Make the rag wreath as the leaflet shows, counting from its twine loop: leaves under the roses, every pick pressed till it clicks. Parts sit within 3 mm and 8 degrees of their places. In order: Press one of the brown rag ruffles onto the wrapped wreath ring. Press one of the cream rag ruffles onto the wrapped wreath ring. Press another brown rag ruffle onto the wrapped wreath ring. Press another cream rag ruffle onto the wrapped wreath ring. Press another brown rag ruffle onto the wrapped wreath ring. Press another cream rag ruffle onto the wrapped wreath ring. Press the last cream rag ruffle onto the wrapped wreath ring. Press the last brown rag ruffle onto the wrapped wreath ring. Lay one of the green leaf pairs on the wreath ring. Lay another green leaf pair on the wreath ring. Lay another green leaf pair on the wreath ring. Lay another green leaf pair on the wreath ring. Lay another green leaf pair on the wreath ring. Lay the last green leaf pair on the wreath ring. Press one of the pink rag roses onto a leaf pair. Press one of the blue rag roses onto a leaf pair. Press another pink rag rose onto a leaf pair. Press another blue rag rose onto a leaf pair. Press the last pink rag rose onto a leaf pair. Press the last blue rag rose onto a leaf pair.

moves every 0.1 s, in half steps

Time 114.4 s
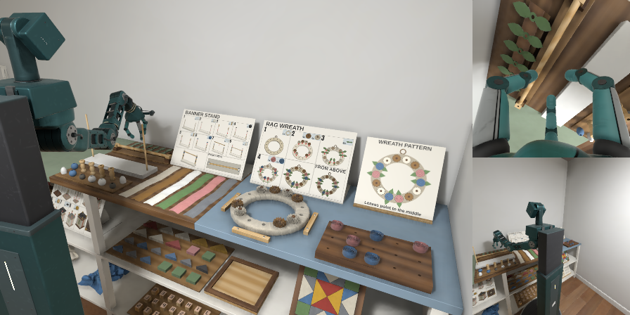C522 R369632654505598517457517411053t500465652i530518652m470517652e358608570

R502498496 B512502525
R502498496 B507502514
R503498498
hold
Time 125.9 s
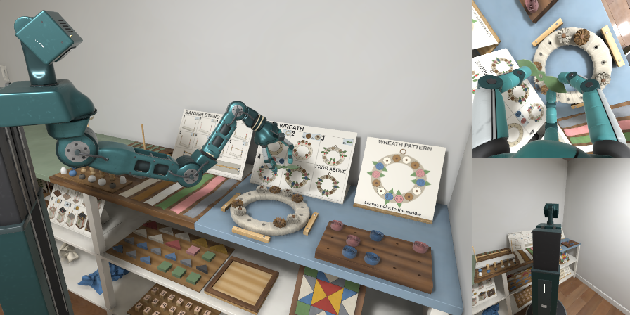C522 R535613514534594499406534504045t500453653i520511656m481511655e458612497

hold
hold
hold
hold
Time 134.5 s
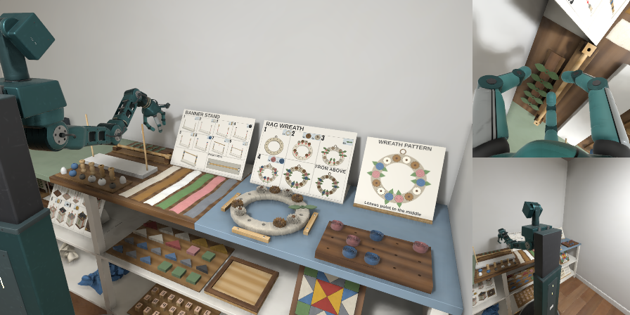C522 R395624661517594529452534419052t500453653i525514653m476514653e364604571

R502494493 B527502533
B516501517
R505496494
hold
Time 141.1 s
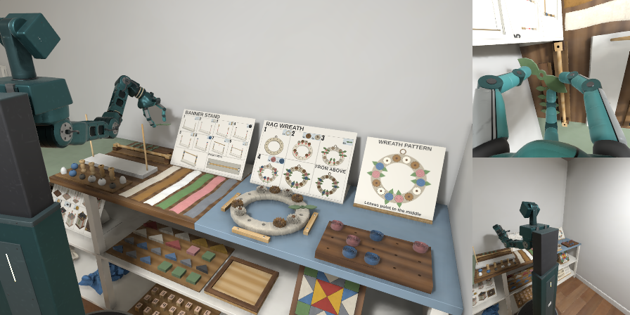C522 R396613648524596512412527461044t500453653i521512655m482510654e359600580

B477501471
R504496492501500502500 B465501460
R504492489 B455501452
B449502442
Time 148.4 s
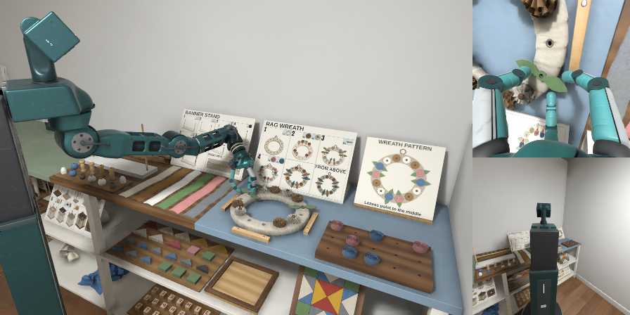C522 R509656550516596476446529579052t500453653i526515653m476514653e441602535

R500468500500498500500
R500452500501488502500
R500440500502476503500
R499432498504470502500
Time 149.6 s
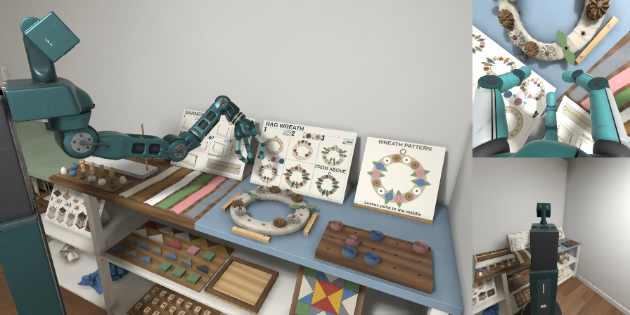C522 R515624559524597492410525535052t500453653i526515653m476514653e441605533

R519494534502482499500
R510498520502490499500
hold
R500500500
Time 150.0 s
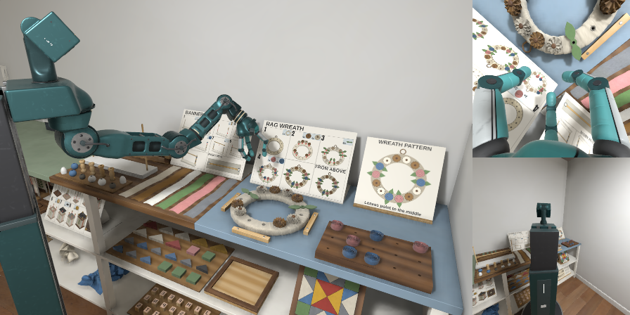C522 R517623563525597494408525529052t500453653i526515653m476514653e441602534

hold
hold
B493500491
B479500475
R498496494 B464501456
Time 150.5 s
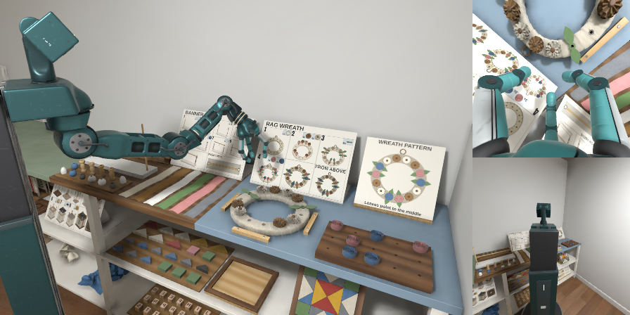C522 R517624560524597493408525531052t500453653i526515653m476514653e440602530

B454503441
R494490489 B448503434
R499498496 B448503437
B453503443
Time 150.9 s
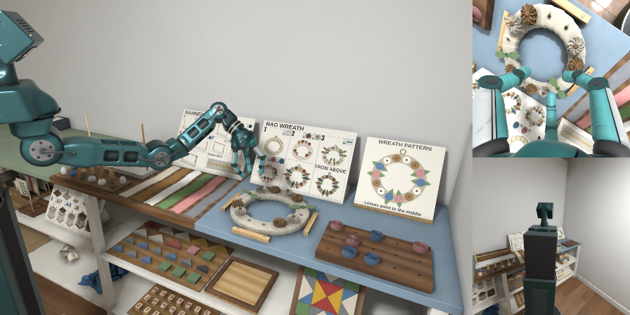C522 R511623517523597489416525548052t500453653i526515653m476514653e431602505

B464502455
R502502506 B478501474
B490501491
R506506508 B488501500
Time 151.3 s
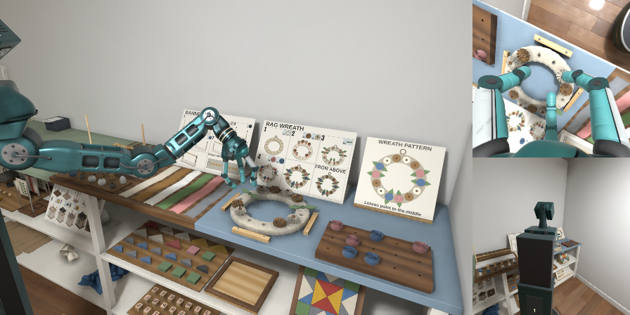C522 R504623497522597487421526556052t500453653i526515653m476514653e424602492

B476501502
B461501502
B450501502
B443500502
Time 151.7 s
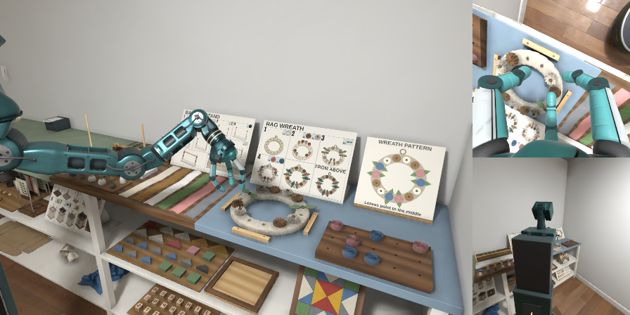C522 R491624494522597487421525556052t500453653i526515653m476514653e410602489

B441500502
B443500501
B449500500
B459500500
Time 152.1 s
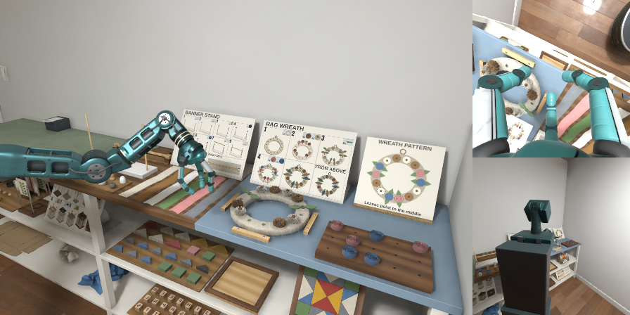C522 R467623488522597487421526555052t500453653i526515653m476514653e386602482

B472500500
B487500500
B498500503
B505500510
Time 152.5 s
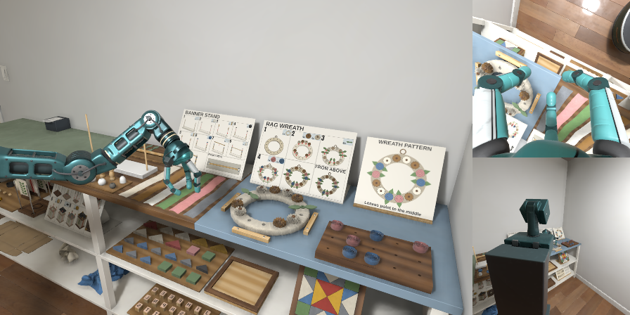C522 R459623487522597487421526555052t500453653i526515653m476514653e378602481

B510501519
B513501529
R497498502 B516501537
B520501545
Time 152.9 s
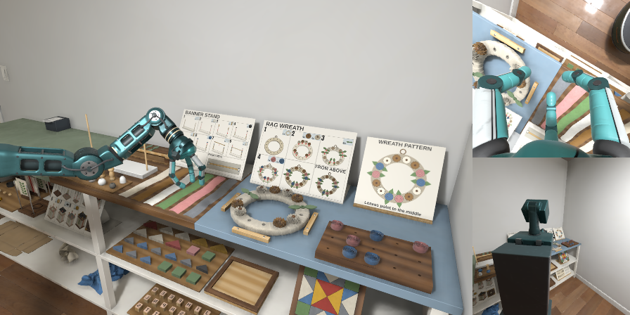C522 R460623503523597489416526548052t500453653i526515653m476514653e380602490

R501502504 B523501552
B526502559
B528502565
R498500504500498500500 B530502570
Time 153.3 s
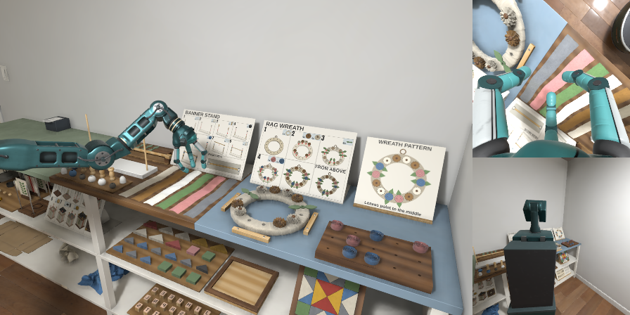C522 R457623533524597493410525534052t500453653i526515653m476514653e380602511

B532502574
B533503578
B534503580
B534503580
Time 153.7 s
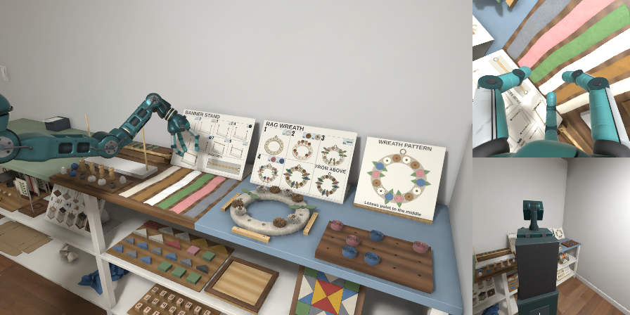C522 R443624582525597499404525509052t500453653i526515653m476514653e375602537

B534503579
B534503579
B533503577
B531503573
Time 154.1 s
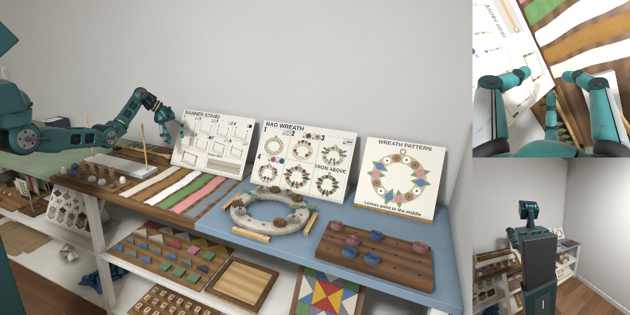C522 R422624617525597505404525488052t500453653i526515653m476514653e363602562

B529503569
B527502563
R500498497 B525502556
B522502550
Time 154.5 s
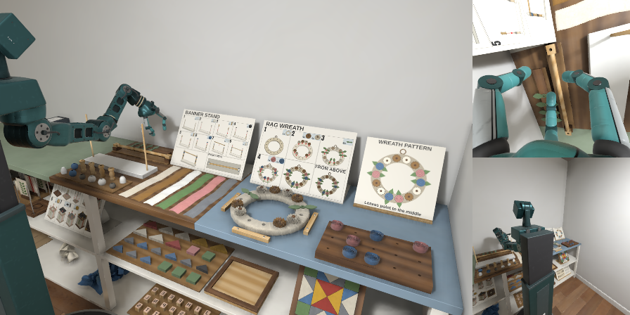C522 R391624649523597510409525467052t500453653i526515653m476514653e349602580

B518502543
B514501534
R500498497 B511501526
B507501519
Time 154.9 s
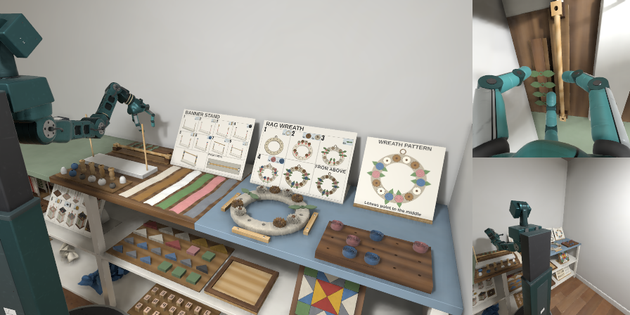C522 R375624662522597513413525457052t500453653i526515653m476514653e340602588

R503498498 B504501510
R503498498500502500500
hold
hold
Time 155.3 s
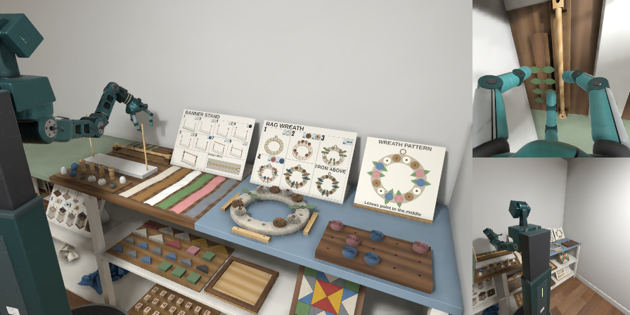C522 R373623663522597513413525457052t500453653i526515653m476514653e339602590

hold
hold
hold
hold
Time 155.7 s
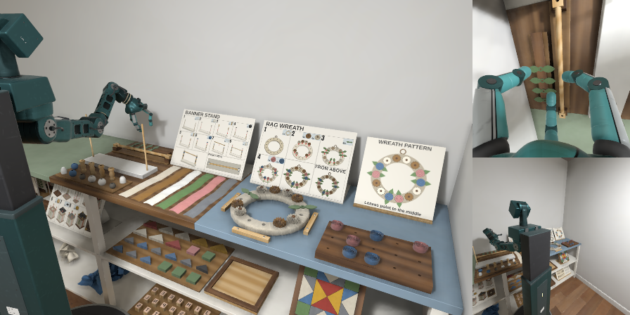C522 R373623663522597513413525457052t500453653i526515653m476514653e339602590

hold
R501512504500492500500 B500500500
R503524510502484499500
R504538515502476499500
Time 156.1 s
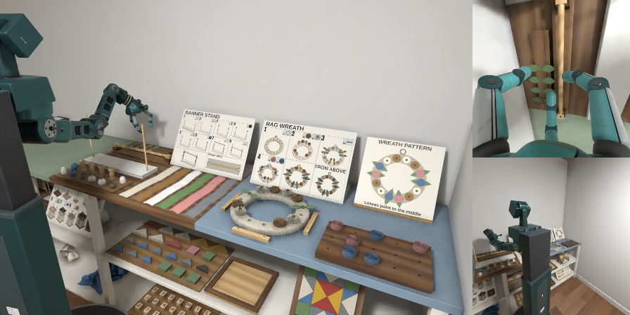C522 R373626664522597514416526452052t500453653i526515653m476514653e340604589

R505548519502472499500
R504552522503468498500
R504552522505466496500
R504552522505468496500
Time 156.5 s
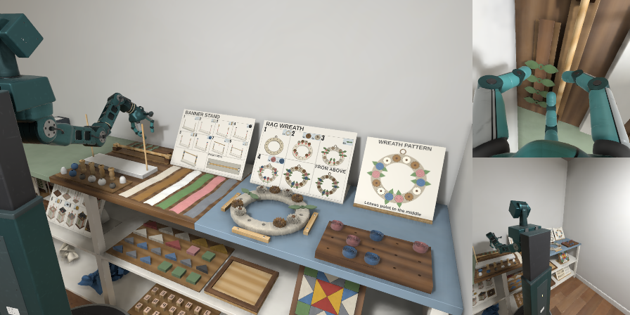C522 R374635668520596519428528436052t500453653i526515653m476514653e342612585

R504552522505468496500
R506554521505468496500
R506550521505470496500
R503542518504474495500
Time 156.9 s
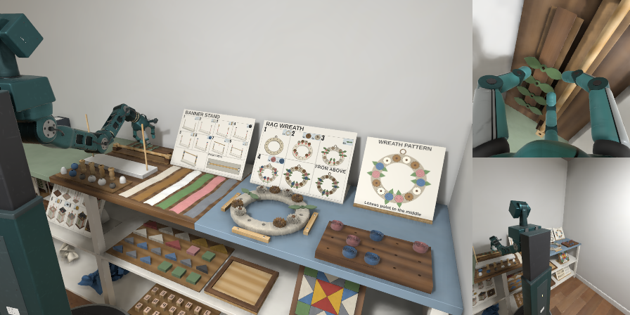C522 R375647673517595526446531422052t500453653i526515653m476514653e345618582

R501530512504480495500
R501516504
R501504502
hold
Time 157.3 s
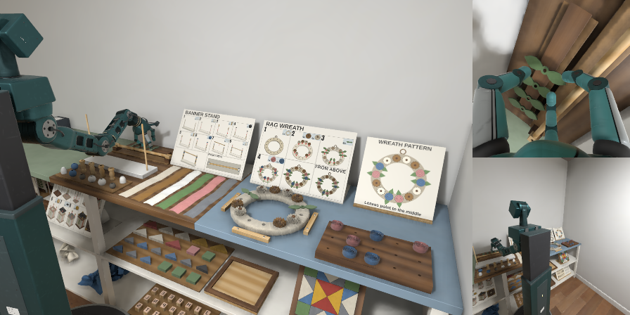C522 R375652676516594530456534417052t500453653i526515653m476514653e345620581

hold
hold
R500514503501498502500
R500530503
R503536500
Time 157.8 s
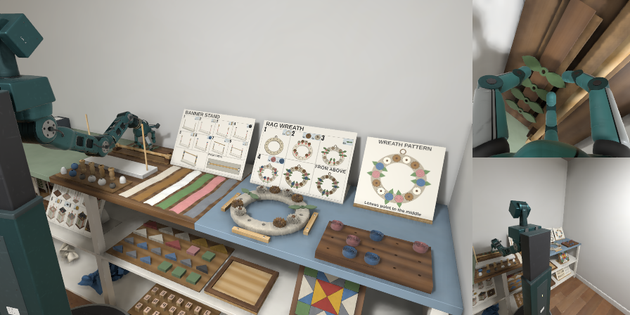C522 R375656676515594531457534417052t500453653i526515653m476514653e346621580

R502530503
R504520505
R503512508
hold
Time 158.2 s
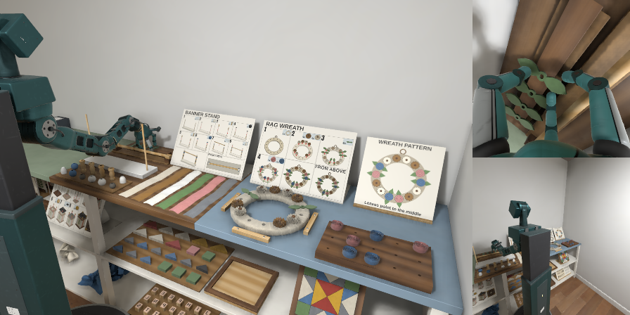C522 R376660677515594531457534417052t500453653i526515653m476514653e346620581

hold
R501498502
hold
hold
Ri497498501m503498501
